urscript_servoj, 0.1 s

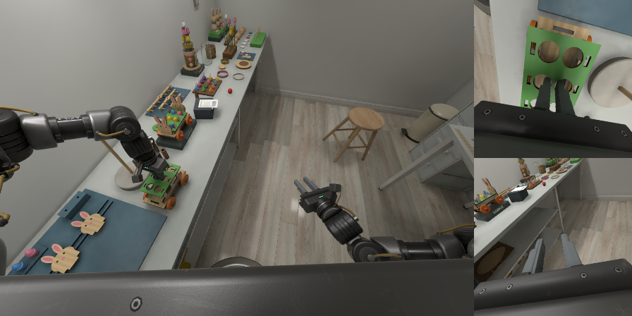R joints 24 55 -97 123 62 -29 -149, 442 -261 149, 91 25 -34, 27 -96 0, 30. L joints 82 40 -108 97 -68 -9 127, 498 301 120, 0 0 -100, 33 94 0, 10. Torso joints 815. Base. Camera 123 -2 751, 59 -2 -81, -3 -100 0
servoj([0.4167, 0.9668, -1.6946, 2.1510, 1.0799, -0.5071, -2.6001]) # right
rq_move(186) # right
servoj([1.4252, 0.6896, -1.8770, 1.6961, -1.1885, -0.1646, 2.2227]) # left
rq_move(232) # left
set_torso([0.815])
set_base([0.000, 0.000, 0.0000])

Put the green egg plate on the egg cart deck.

servoj([0.4165, 0.9662, -1.6945, 2.1518, 1.0807, -0.5077, -2.6019]) # right
servoj([1.4222, 0.6893, -1.8787, 1.6820, -1.1876, -0.1548, 2.2102]) # left
rq_move(255) # left
